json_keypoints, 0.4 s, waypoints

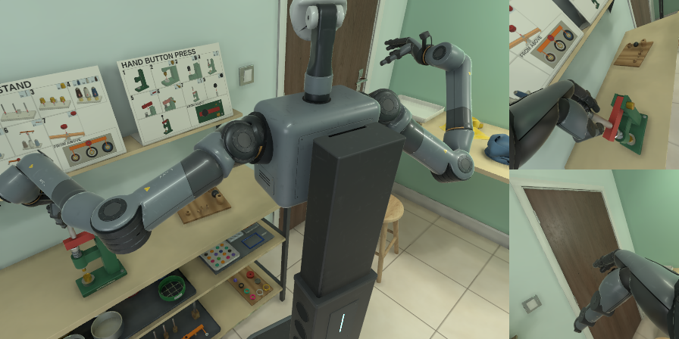R 314 -501 637, 78 46 -42, 59 -75 29, 96, tips 17 -13 122, 29 106 123, 6 107 125, -18 107 121. L 345 643 295, -1 1 -100, -90 43 1, 21, tips 17 -28 124, 25 -65 125, 6 -65 124, -13 -40 66. Base. Camera -571 483 946, 75 -38 -54, -46 -89 -1
{"right": {"points": [219.8, -556.0, 687.7, 279.5, -457.5, 620.5, 348.3, -544.5, 654.4], "thumb": [16.8, -12.7, 121.9], "index": [29.1, 105.9, 123.5], "middle": [5.6, 107.0, 124.6], "ring": [-18.0, 106.8, 121.1]}, "left": {"points": [346.9, 642.0, 414.9, 326.8, 651.6, 295.2, 363.9, 634.1, 294.6], "thumb": [16.9, -27.8, 123.6], "index": [25.2, -65.5, 124.8], "middle": [5.6, -65.2, 124.4], "ring": [-13.1, -39.9, 66.3]}, "base": [0.0, 0.0, 0.000]}

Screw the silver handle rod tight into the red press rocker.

{"right": {"points": [220.8, -557.0, 687.4, 280.4, -458.5, 620.2, 349.3, -545.5, 654.0]}, "left": {"points": [346.7, 641.8, 415.8, 327.3, 634.6, 295.8, 366.2, 650.1, 295.9], "thumb": [16.8, -28.0, 123.2], "index": [24.7, -65.6, 124.7], "middle": [5.6, -65.4, 124.8], "ring": [-13.2, -39.9, 66.4]}, "base": [0.0, 0.1, -0.001]}
